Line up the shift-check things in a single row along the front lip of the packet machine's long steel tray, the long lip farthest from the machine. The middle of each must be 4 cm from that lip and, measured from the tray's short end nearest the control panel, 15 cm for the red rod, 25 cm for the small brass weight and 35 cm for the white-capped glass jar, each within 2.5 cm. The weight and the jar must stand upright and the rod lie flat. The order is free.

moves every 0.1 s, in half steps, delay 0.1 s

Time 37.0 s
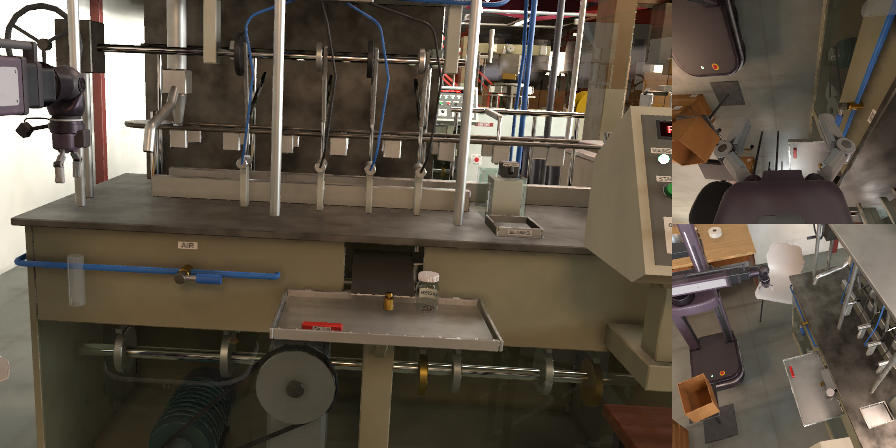C512 R364557599500600500505500600070e362508574

hold
R516500512503488497500
R537500531507472495496
R556500546510458492500
R566498549511452488497
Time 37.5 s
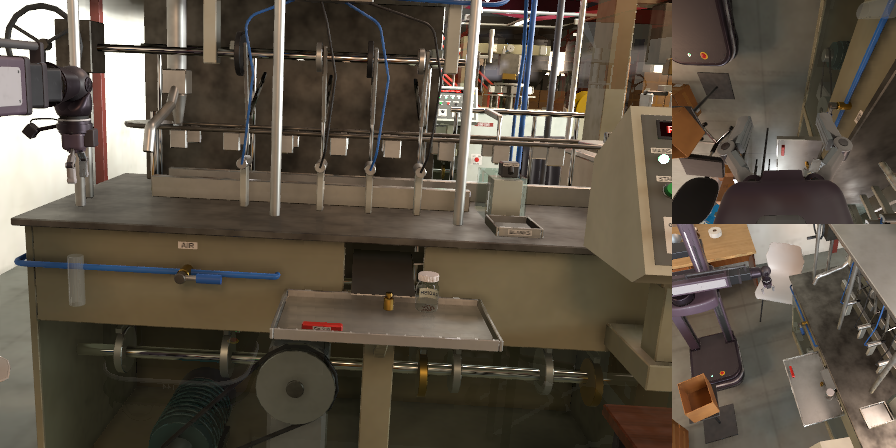C512 R371557605503600505487496599066e366508577

R572496552511448485500
R577496552509446481500
R585494553508442480500
R592494554506440478495
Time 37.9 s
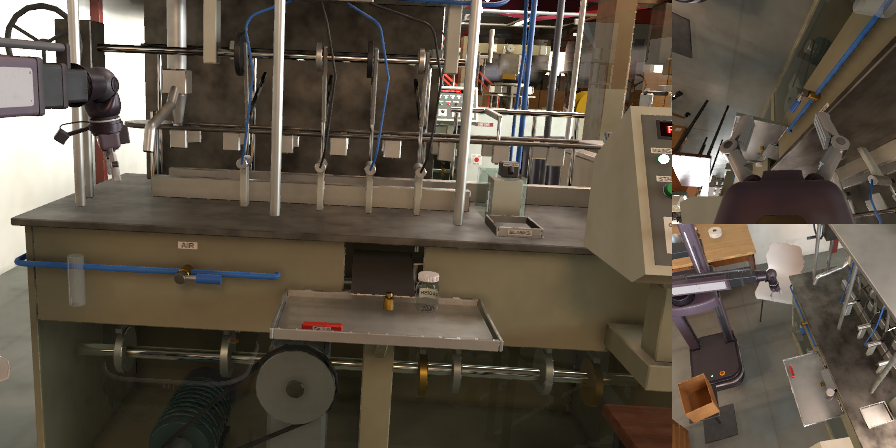C512 R388556616511598514448494585063e377508584

R597492553504438474500
R602490552503436470496
R609488550500434465500
R614486547495432463497
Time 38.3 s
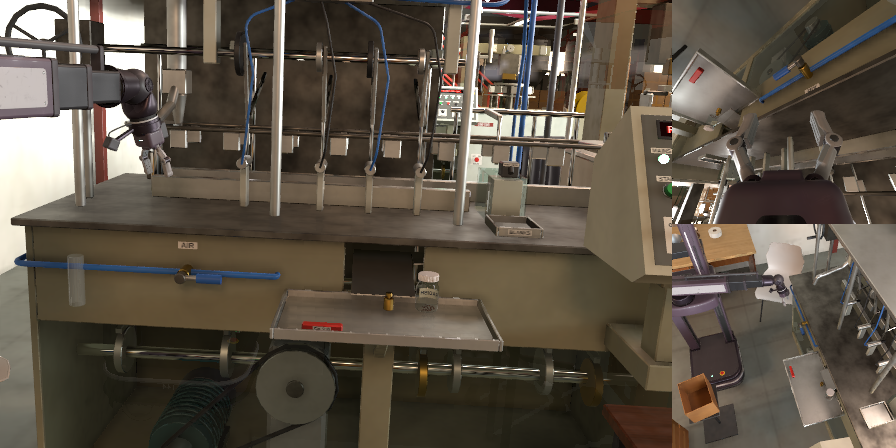C512 R410554627523594524414508551056e391508592

R618486545492432461500
R624484542491432459497
R626482537487432455500
R628480532484432453497
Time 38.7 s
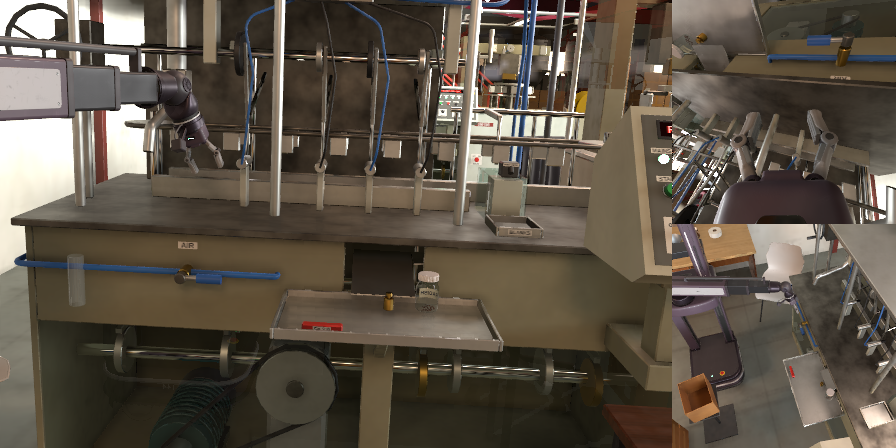C512 R436551636536588532407537502050e409508598

R629478528479434451500
R631476525478436450497
R631476519474440449500
R629476512469442448500
